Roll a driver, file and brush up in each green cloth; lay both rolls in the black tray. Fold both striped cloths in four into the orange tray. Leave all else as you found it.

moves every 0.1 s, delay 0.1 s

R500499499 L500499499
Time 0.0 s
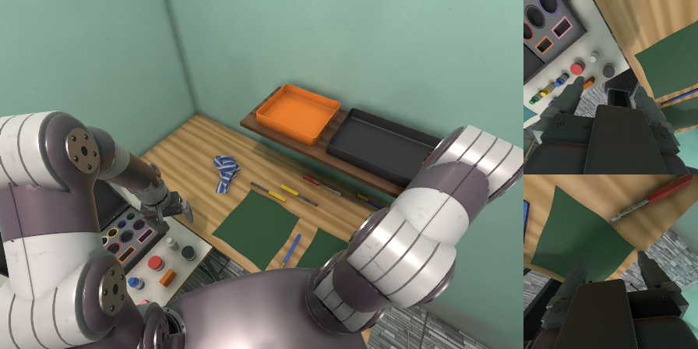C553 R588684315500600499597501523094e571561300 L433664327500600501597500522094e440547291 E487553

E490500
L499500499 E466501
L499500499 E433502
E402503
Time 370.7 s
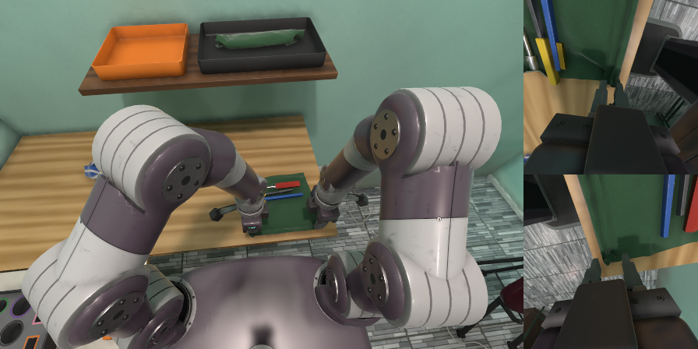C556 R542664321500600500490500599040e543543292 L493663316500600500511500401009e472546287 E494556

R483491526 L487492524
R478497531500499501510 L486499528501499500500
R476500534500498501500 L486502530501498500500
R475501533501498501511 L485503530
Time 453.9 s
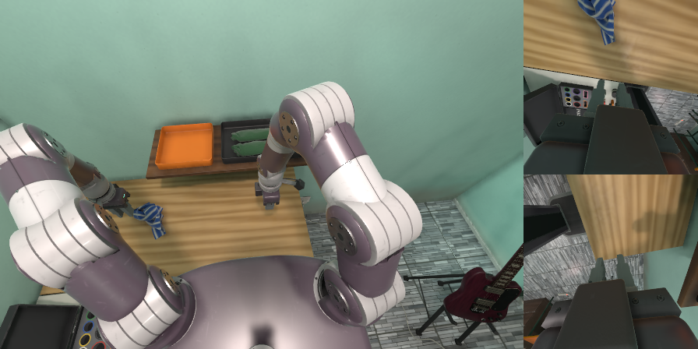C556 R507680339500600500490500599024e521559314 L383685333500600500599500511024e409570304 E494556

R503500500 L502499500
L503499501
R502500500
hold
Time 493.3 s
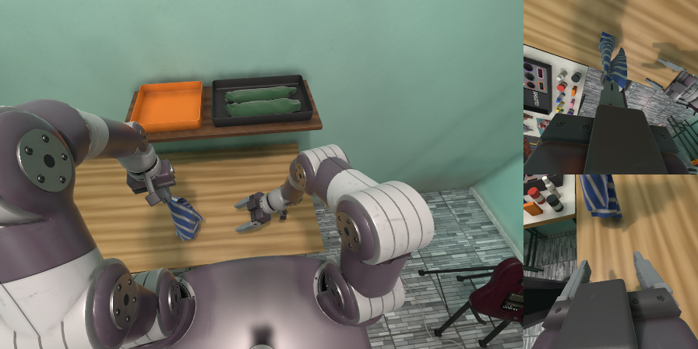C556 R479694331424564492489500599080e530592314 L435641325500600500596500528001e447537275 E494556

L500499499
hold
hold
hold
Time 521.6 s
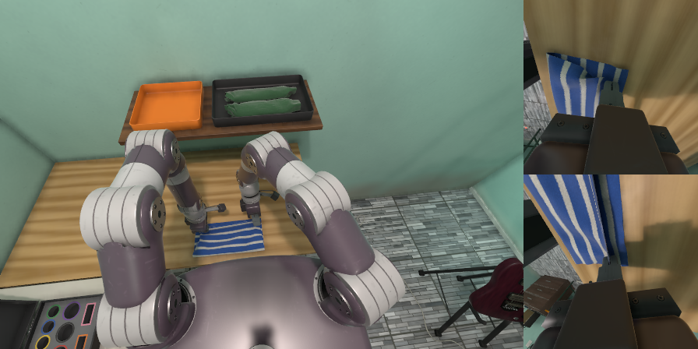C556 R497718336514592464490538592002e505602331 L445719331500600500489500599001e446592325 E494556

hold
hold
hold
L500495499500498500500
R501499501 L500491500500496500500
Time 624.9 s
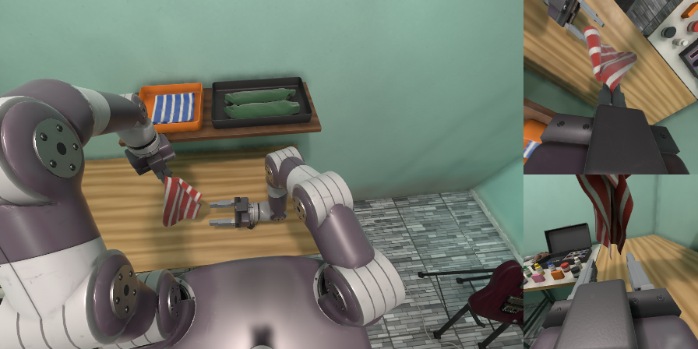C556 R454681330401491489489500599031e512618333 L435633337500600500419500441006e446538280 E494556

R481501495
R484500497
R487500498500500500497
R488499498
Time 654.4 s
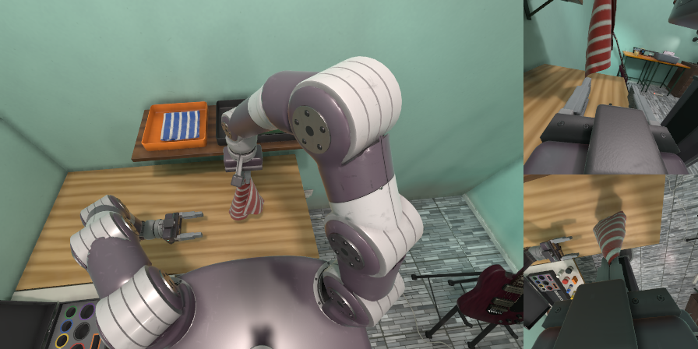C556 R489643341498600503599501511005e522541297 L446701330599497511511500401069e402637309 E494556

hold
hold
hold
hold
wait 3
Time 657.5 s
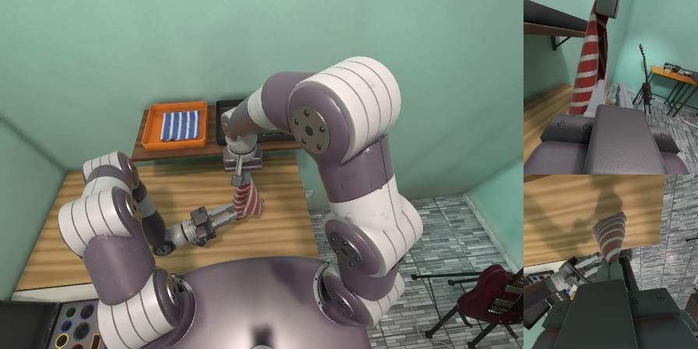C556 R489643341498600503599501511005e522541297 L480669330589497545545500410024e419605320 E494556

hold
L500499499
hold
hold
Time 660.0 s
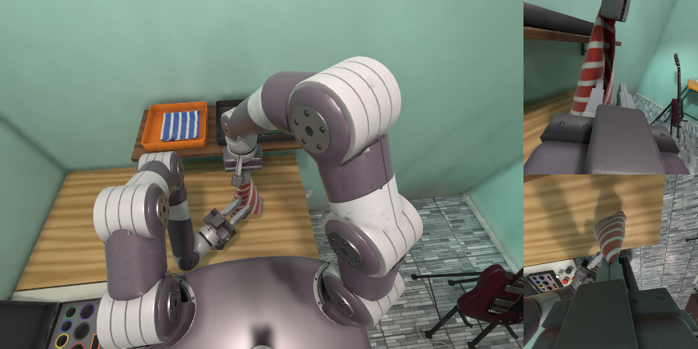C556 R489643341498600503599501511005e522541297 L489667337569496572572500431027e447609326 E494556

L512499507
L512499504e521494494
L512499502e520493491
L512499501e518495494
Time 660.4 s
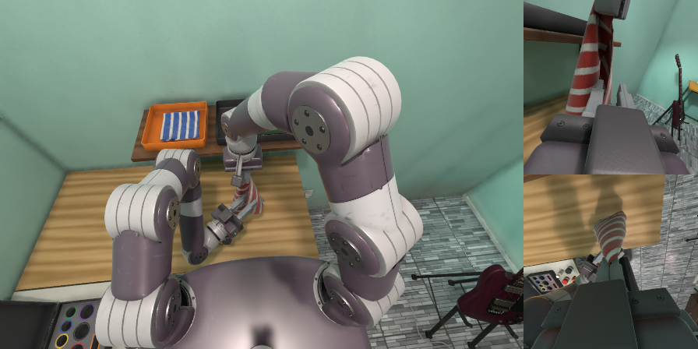C556 R489643341498600503599501511005e522541297 L494667340569496572572500431027e456606324 E494556

L507499501e511497497
hold
hold
hold
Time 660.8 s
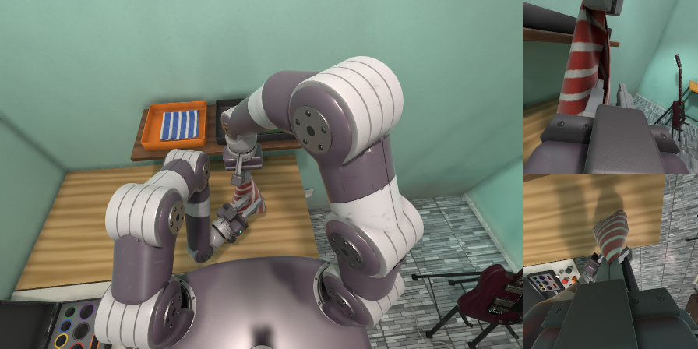C556 R489643341498600503599501511005e522540297 L497666341569496572572500431027e459605323 E494556

hold
hold
hold
L500499498
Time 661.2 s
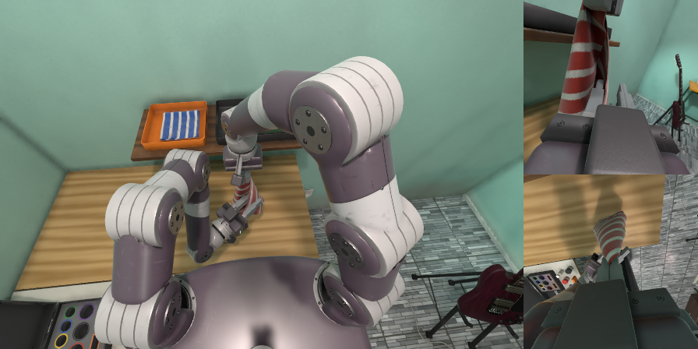C556 R489643341498600503599501511005e522540297 L497666340569496572572500431027e459605323 E494556

hold
hold
hold
hold
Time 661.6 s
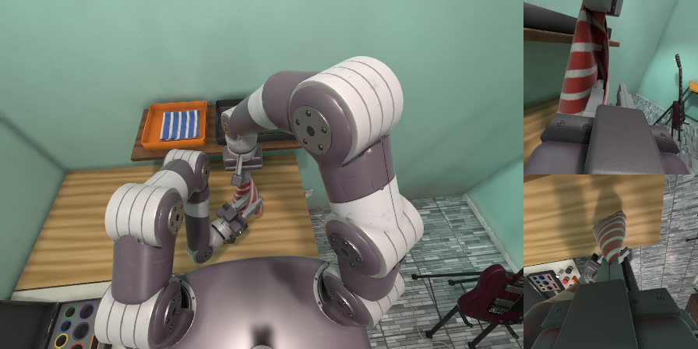C556 R489643341498600503599501511005e522540297 L497666340569496572572500431027e459605323 E494556

hold
hold
hold
hold
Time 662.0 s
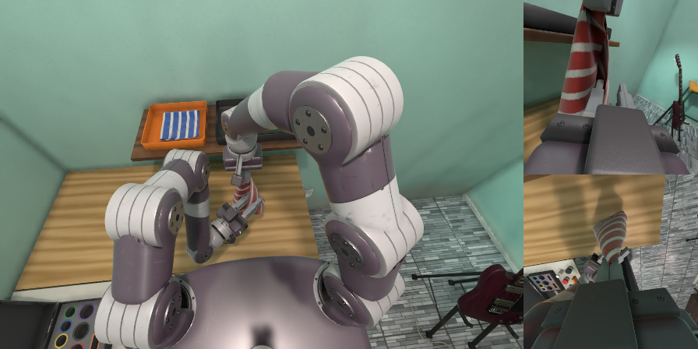C556 R489643341498600503599501511005e522540297 L497666340569496572572500431027e459605323 E494556

hold
hold
hold
hold
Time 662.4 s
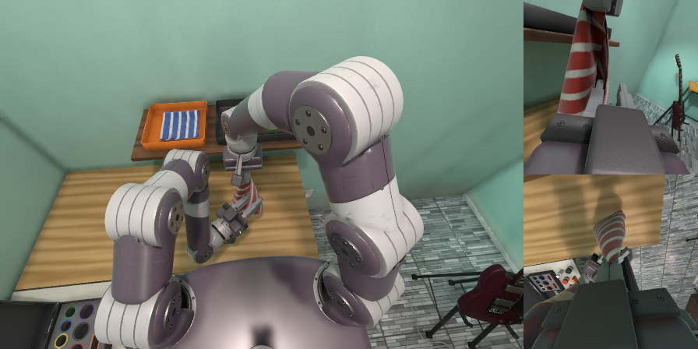C556 R489643341498600503599501511005e522540297 L497666340569496572572500431027e459605323 E494556

hold
hold
hold
hold
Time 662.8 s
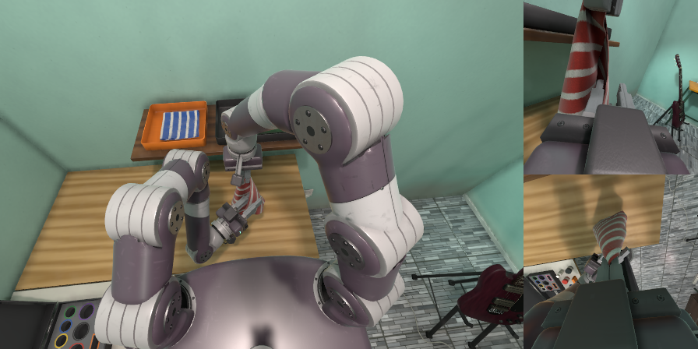C556 R489643341498600503599501511005e522540297 L497666340569496572572500431027e459605323 E494556

hold
hold
hold
hold
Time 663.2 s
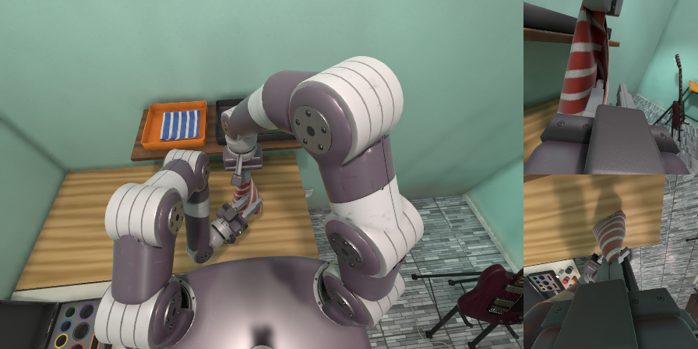C556 R489643341498600503599501511005e522540297 L497666340569496572572500431027e459605323 E494556

hold
hold
hold
hold
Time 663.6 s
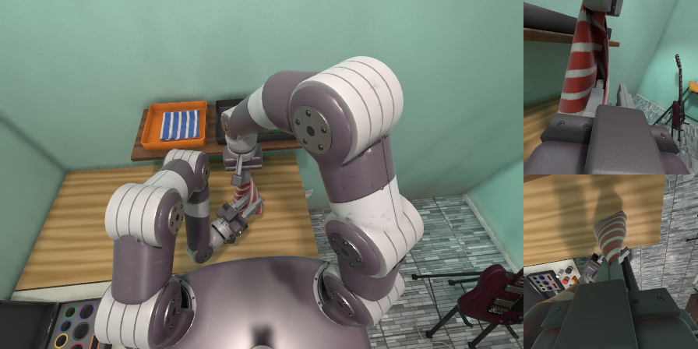C556 R489643341498600503599501511005e522540297 L497666340569496572572500431027e459605323 E494556

hold
hold
hold
hold
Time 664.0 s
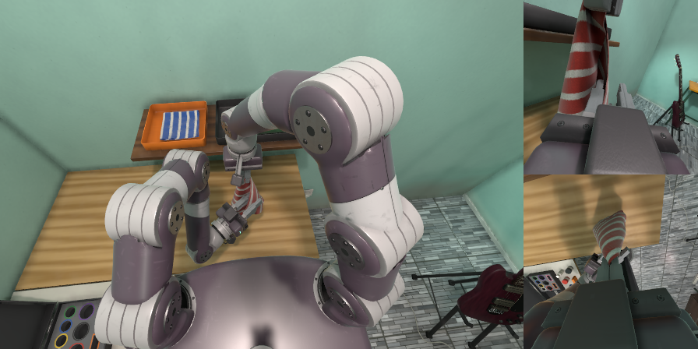C556 R489643341498600503599501511005e522540297 L497666340569496572572500431027e459605323 E494556

hold
hold
hold
hold
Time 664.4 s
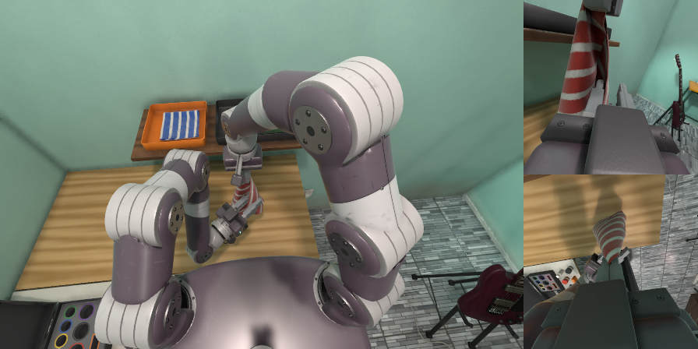C556 R489643341498600503599501511005e522540297 L497666340569496572572500431027e459605323 E494556

hold
hold
hold
hold
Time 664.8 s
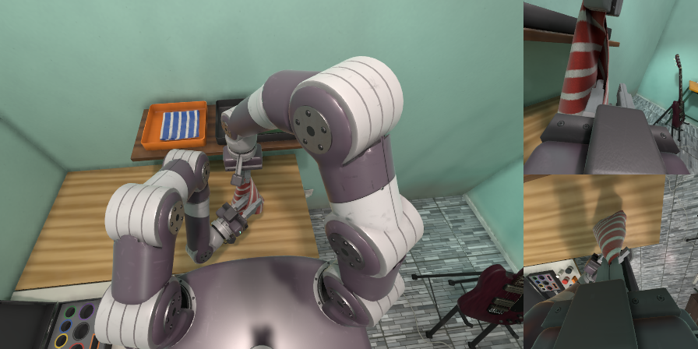C556 R489643341498600503599501511005e522540297 L497666340569496572572500431027e459605323 E494556

hold
hold
hold
hold
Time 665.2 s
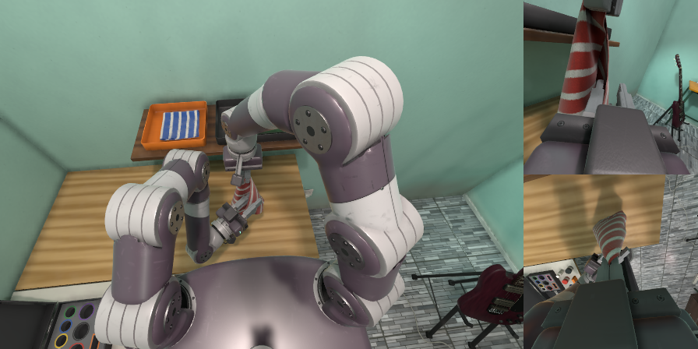C556 R489643341498600503599501511005e522540297 L497666340569496572572500431027e459605323 E494556

hold
hold
hold
hold
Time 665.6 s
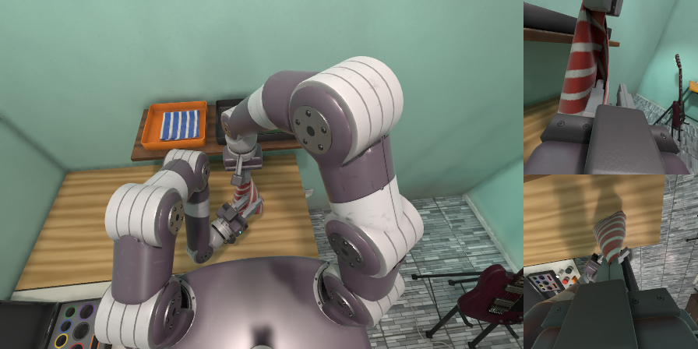C556 R489643341498600503599501511005e522540297 L497666340569496572572500431027e459605323 E494556

hold
hold
hold
hold
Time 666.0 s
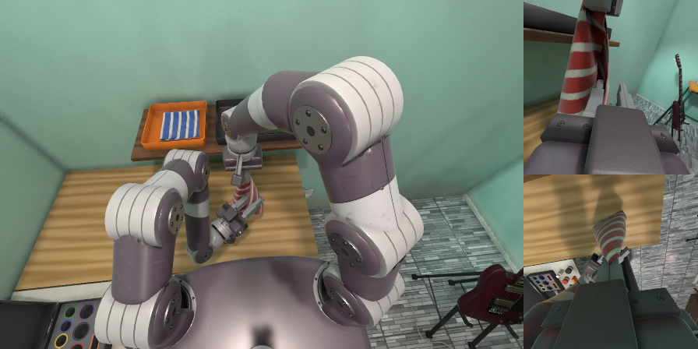C556 R489643341498600503599501511005e522540297 L497666340569496572572500431027e459605323 E494556

hold
hold
hold
hold
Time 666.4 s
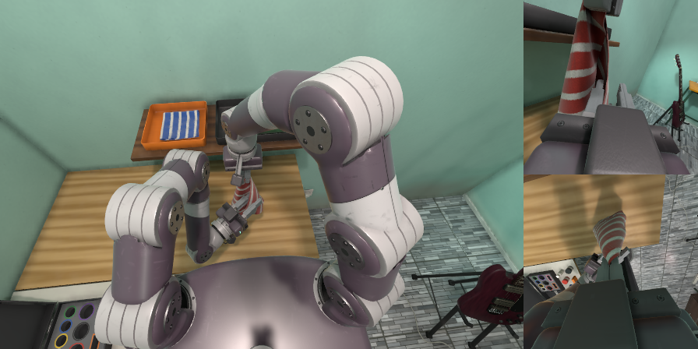C556 R489643341498600503599501511005e522540297 L497666340569496572572500431027e459605323 E494556

hold
hold
hold
hold
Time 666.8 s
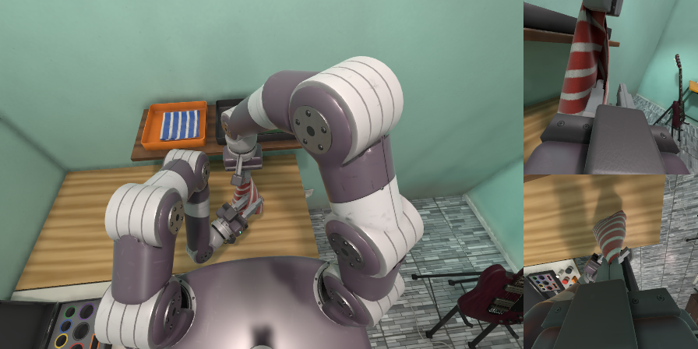C556 R489643341498600503599501511005e522540297 L497666340569496572572500431027e459605323 E494556

hold
L502505498500504500497
L503510496500508500500
L502512495500509500500
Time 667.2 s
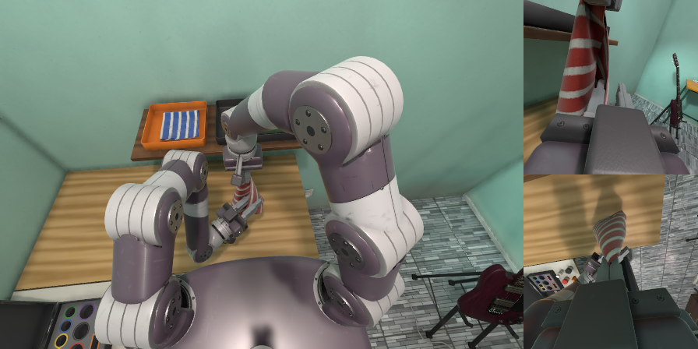C556 R489643341498600503599501511005e522540297 L497669340573496568568500427024e456607324 E494556

L502512495500509501500
L500512495500509501500
L498511495500508500500
L498511494500507500500
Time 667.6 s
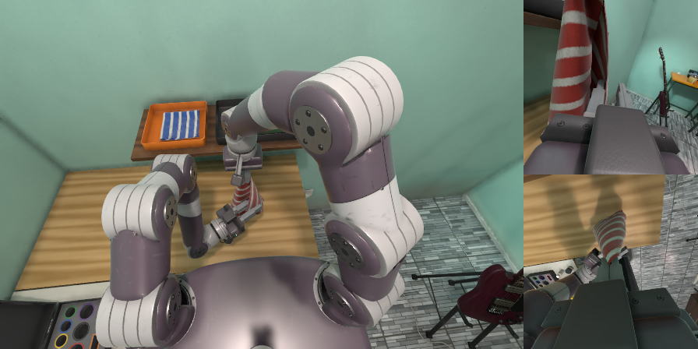C556 R489643341498600503599501511005e522540297 L497674338581496558558500418024e449612324 E494556

L498511494500507500497
L497512495500508500500
L497512495500508501500
L497511495500507501500
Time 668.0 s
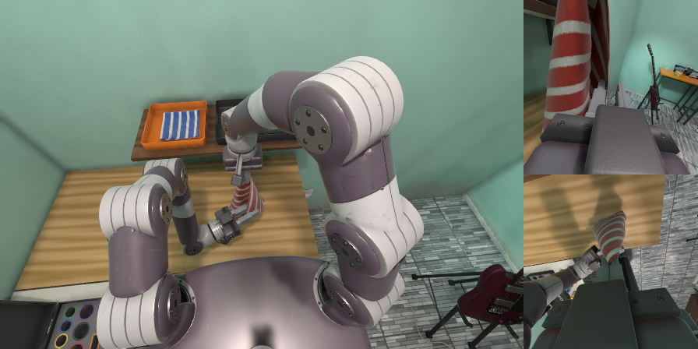C556 R489643341498600503599501511005e522540297 L496680336588496548548500412021e442616324 E494556

L497511495500506500500
L497512496500506500500
L497512496500506500500
L496511496500506500500
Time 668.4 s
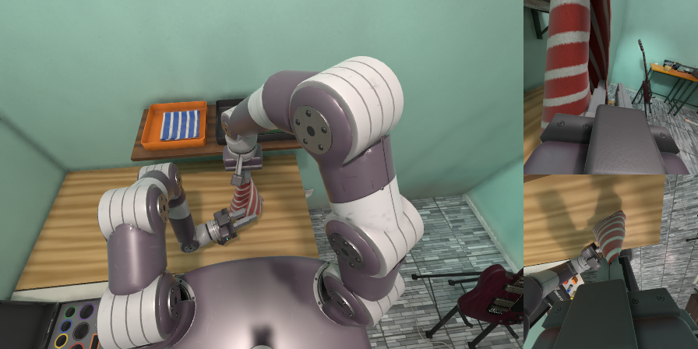C556 R489643341498600503599501511005e522540297 L494685334592496539540500408021e438621324 E494556

L496510496500505501500
L498506497500503501500
hold
L501500499
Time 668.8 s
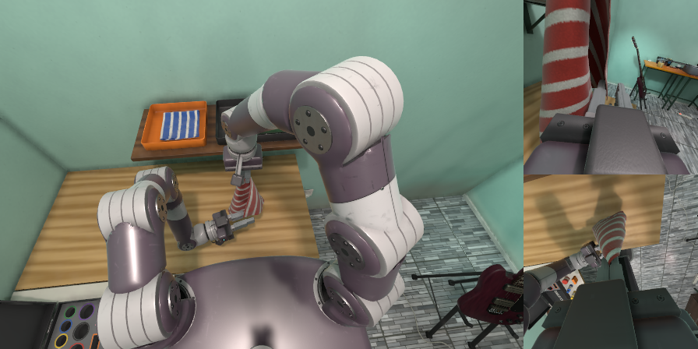C556 R489643341498600503599501511005e522540297 L493688333594496535535500406021e436623323 E494556

hold
hold
L501499499
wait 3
L500499499500500500494
L499499500500500500489
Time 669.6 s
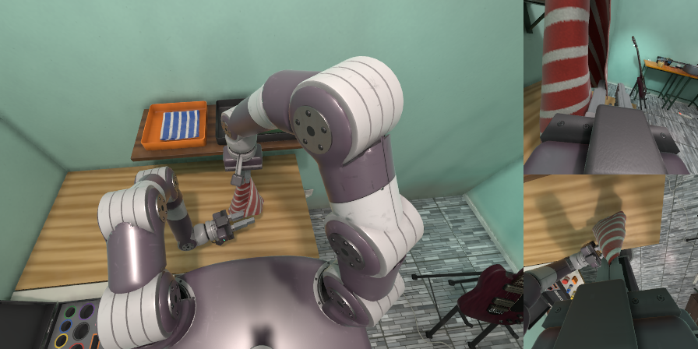C556 R489643341498600503599501511005e522540297 L493688333594496535535500406020e436623323 E494556

L498499500
L498499500
L499499500
L499499500500500500490
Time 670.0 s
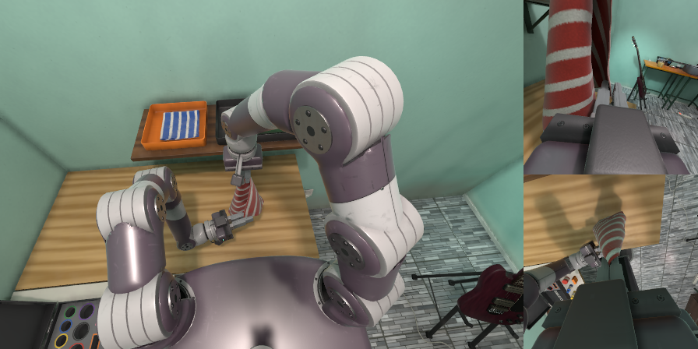C556 R489643341498600503599501511005e522540297 L492688334594496535535500406010e435623323 E494556

L498499500
hold
hold
hold
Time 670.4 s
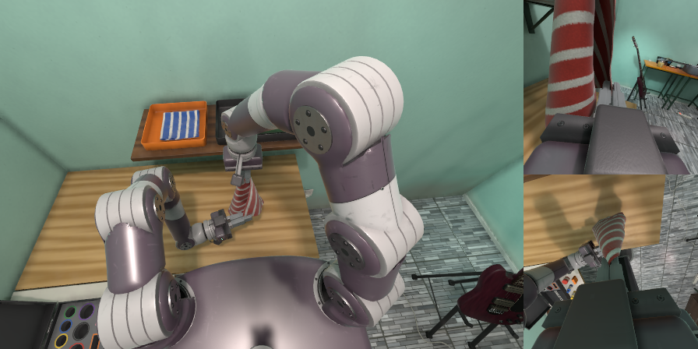C556 R489643341498600503599501511005e522540297 L491688334594496535535500406006e434623323 E494556

hold
hold
hold
R503499499500503500500 L502499499
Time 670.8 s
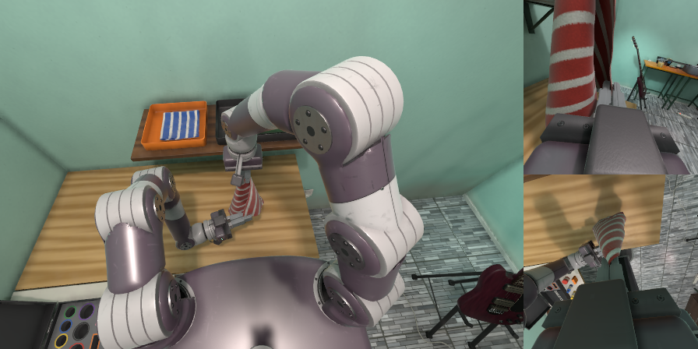C556 R489643341498600503599501511005e522540297 L491688334594496535535500406006e434623323 E494556

R505499499500507500500 L504498498
R507500499500509501500 L505498497
R507500499499509501500 L505498497
R507499499499509500500 L505498498500500501500
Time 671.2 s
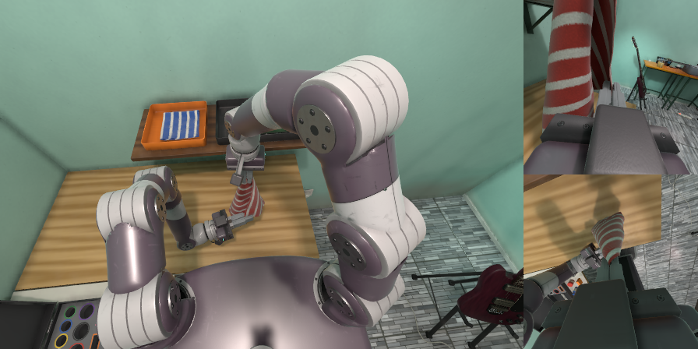C556 R491643341498600503600502498005e523540297 L493688333594496535535500406006e435622324 E494556

R507499500500510500500 L504499498
R507499500500511500500 L504499497
R506499499500512500500 L504498497500500501500
R507499499500513500500 L504498498
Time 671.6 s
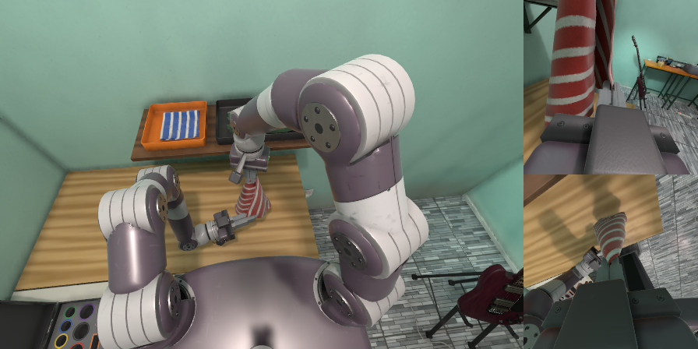C556 R494643341499600503598502482005e525540296 L495687333594498535535500406006e437621324 E494556

R507499500500513500500 L504498498499501501500
R507499500500514500500 L504497498
R507500499500515501500 L504497498500500501500
R507500499500515501500 L504498498
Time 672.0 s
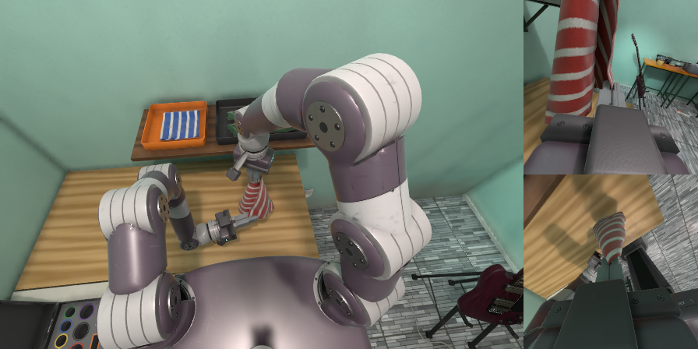C556 R496643342498600503592502461005e526539296 L496687332594499534534500406006e439620324 E494556

R508499500499516500500 L504498498500500501500
R508498500499517500500 L503497499
R507499500500517500500 L503497499499500502500
R507499500500517500500 L504498499
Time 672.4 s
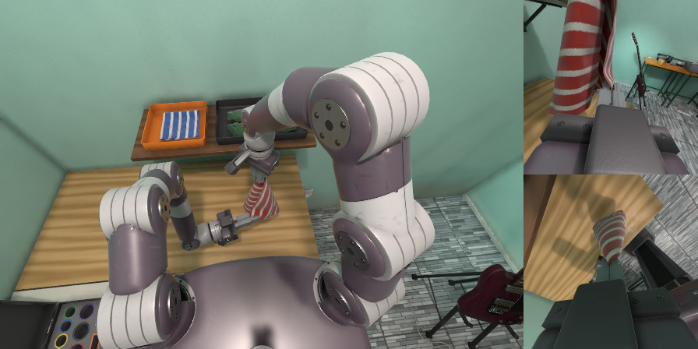C556 R500643342499600502579502439005e527539296 L498686332594502534534500406006e440618325 E494556

R507499499500517501500 L504498499500500501500
R508499499500517501500 L503497499500500501500
R508500500500518500500 L503497499499500502500
R508500500500519500500 L504498499499499503500
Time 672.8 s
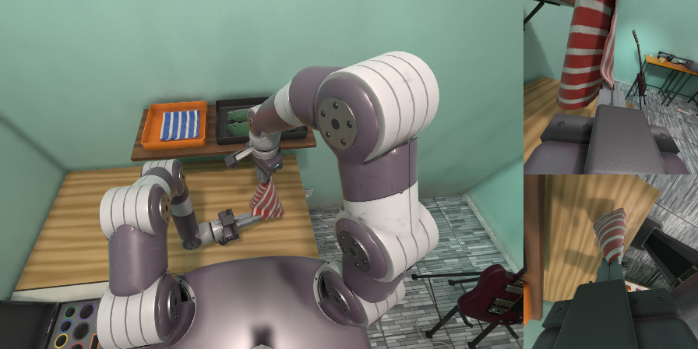C556 R503643342499600502559503420005e529538296 L499685332594504535535500406006e442616325 E494556

R509499499500519500500 L503498499500498503500
R509499499499518500500 L503498499500498503500
R509499500499518500500 L503498500500497503500
R509500500500519500500 L503497500500496504500
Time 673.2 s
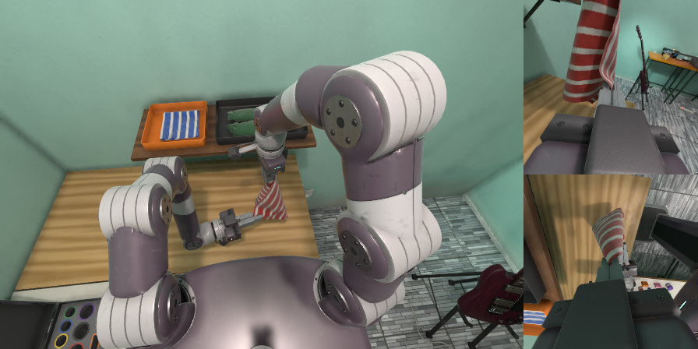C556 R506643343499600501534502406005e530538296 L500685332592508538538501407006e445613325 E494556

R509500500500519500500 L503497500500495505500
R509500500500519501500 L503498500500495505500
R509500499500518501500 L502498500500495506500
R509500499500518500500 L501498500500494507500
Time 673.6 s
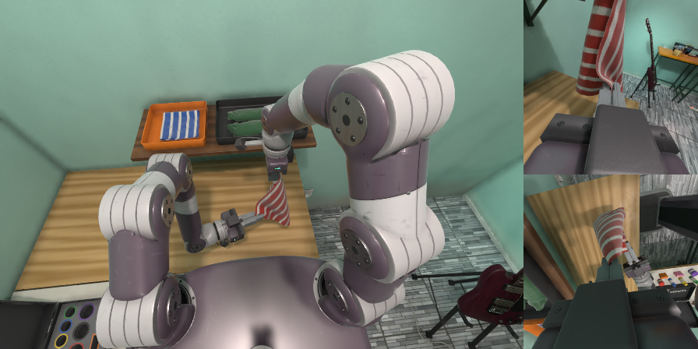C556 R510643343499600502505502400005e532538296 L501684333588516545545504411006e449609324 E494556

R509500500500518500500 L501498499500494507500
R509500500500518500500 L501498499500494507500
R509500500500518500500 L501497500501494507500
R508500500500517500500 L501497501501494508500
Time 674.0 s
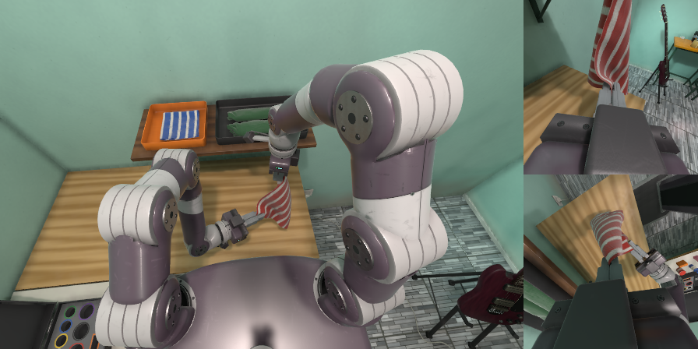C556 R514644344499600502477501403005e533538296 L501683333581525553552510415006e455603323 E494556

R508500500500517500500 L500497500500495509500
R508500500500517500500 L500497500500495509500
R508501500500516500500 L499497500501495509500
R508502499500515500500 L498497500501495510500
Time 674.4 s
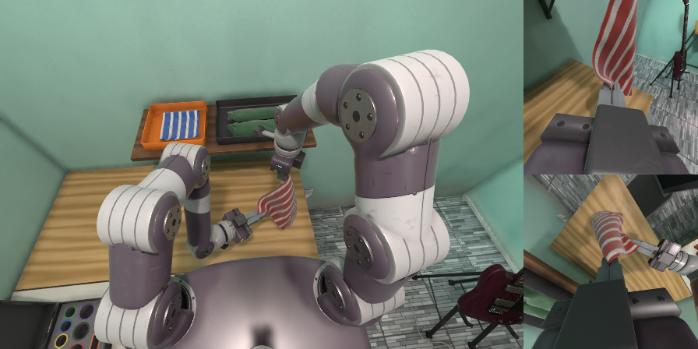C556 R518644344499600502453501412005e535538296 L501682334573536559557518419006e462597321 E494556

R508502499500515500500e502499503 L498497501501496512500
R508502499500515500500e502499504 L498498502502496514500
R508503500500514500500e502500504 L497498502501496515500
R508504500500513500500e502502504 L496498502500497516500
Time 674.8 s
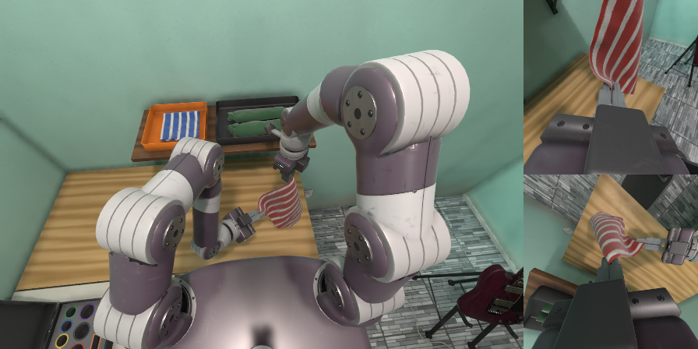C556 R521646344499600501434500425005e535538298 L500682335560548563556530423006e471589317 E494556

R508505500500512500500e502502504 L495497502500497517500
R507505500500511500500e501502504 L494497502499498517500
R507505500500510500500e501502504 L494497503497499516500
R506506499500510500500 L494497503496499515500
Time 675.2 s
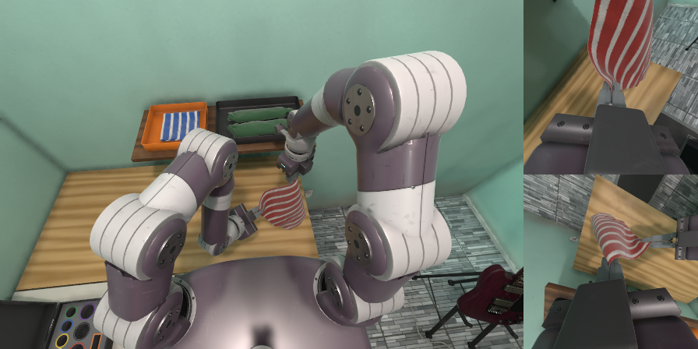C556 R524649345499600501422500438005e536540300 L498682336545563564549542424006e478578312 E494556

R505506499500509500500 L494496502495500514500
R505505499500509499500 L494496501494501513500
R505505499500508499500 L494496501494501511500
R503503499500505500500 L496497500497501507500
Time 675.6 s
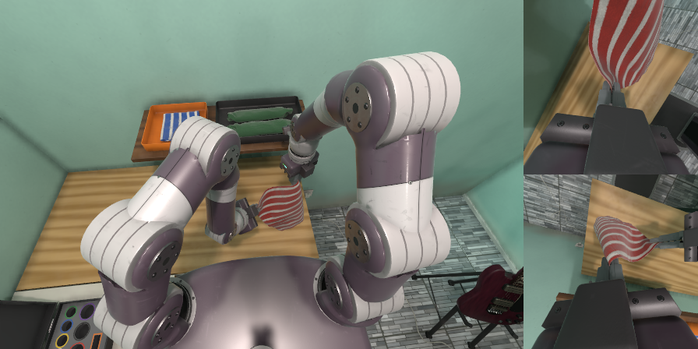C556 R527652345500600501414500449005e537541302 L495680337532576557540544420006e479568308 E494556

hold
L499499499500500500500
hold
hold
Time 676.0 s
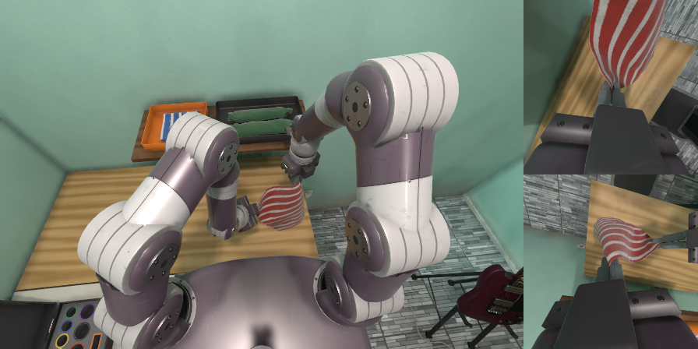C556 R527653345500600501413500450005e537541302 L495680337531577557539544419006e479567307 E494556

hold
hold
R499499498
hold
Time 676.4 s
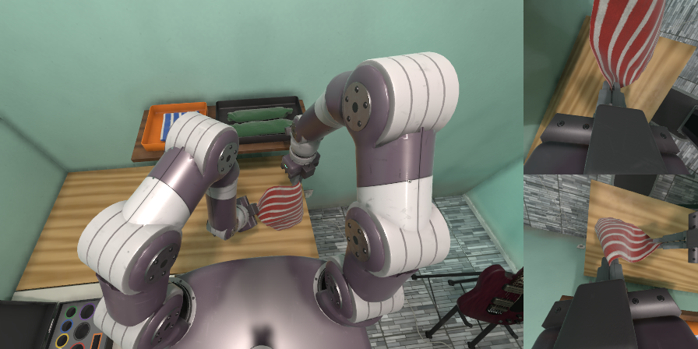C556 R527652345500600501413500450005e537541302 L495680337531577557539544419006e479567307 E494556

R499499499
R499499499
hold
hold
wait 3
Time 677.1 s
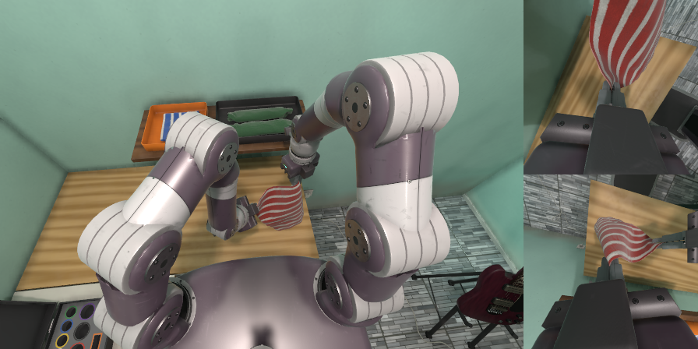C556 R527652345500600501413500450005e537541302 L495680337531577557539544419006e479567307 E494556

hold
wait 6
R501502499500503500500 L497497500496501504500
R503505499500505500500 L495495500493502507500
R504506499500505500500 L494494500492502508500
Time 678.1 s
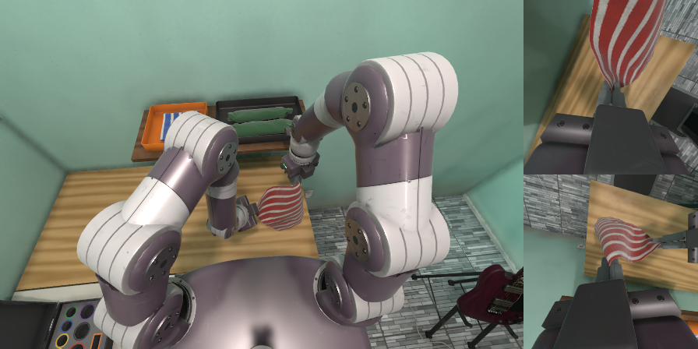C556 R527653345500600500412500453005e537541303 L494679338528580553536542417006e477563306 E494556

R504506499501504500500 L494494501492503508500
R504506499501503500500 L494494501491503508500
R503506499500502500500 L493493501491503507500
R503507499500502500500 L493492501491503507500
